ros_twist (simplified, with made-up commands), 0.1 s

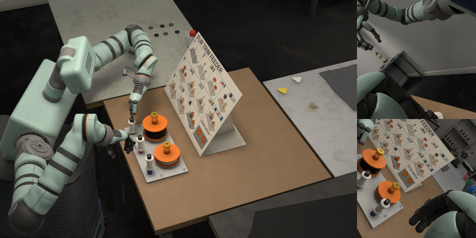R 453 -221 229, 2 3 -100, 70 71 3, 32, tips 13 17 105, 18 61 105, 3 61 105. L 411 91 94, -7 -31 -95, -2 95 -31, 0, tips 18 -37 68, 15 -38 104, 5 -37 62. Base. Camera 821 -1313 1428, -12 72 -68, 99 17 0

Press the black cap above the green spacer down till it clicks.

right_twist: {linear: {x: 0.000, y: 0.000, z: 0.000}, angular: {x: 0.00, y: 0.00, z: 0.00}}
right_gripper: {position: 0.032}
right_thumb: {thumb_x: 0.000, thumb_y: 0.000, thumb_z: 0.000}
right_index: {index_x: 0.000, index_y: 0.000, index_z: 0.000}
right_middle: {middle_x: 0.000, middle_y: 0.000, middle_z: 0.000}
left_twist: {linear: {x: 0.000, y: 0.001, z: -0.023}, angular: {x: 0.00, y: 0.00, z: 0.00}}
left_gripper: {position: 0.000}
left_thumb: {thumb_x: 0.000, thumb_y: 0.000, thumb_z: 0.000}
left_index: {index_x: 0.003, index_y: 0.011, index_z: 0.005}
left_middle: {middle_x: 0.000, middle_y: 0.000, middle_z: 0.000}
cmd_vel: {linear: {x: 0.000, y: 0.000}, angular: {z: 0.00}}
